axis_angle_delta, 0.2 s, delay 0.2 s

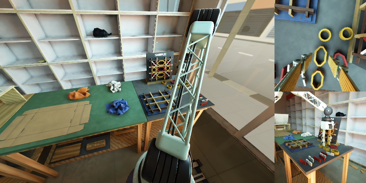R 292 -887 74, 1 2 -100, 82 -57 -1, 69. Base. Camera 37 144 651, 52 -59 -61, -75 -66 0

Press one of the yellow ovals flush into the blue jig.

position: 0.0 -0.1 -1.1; rotation: -0.91 0.17 0.38 1.2
base: 0.0 0.0 0.0
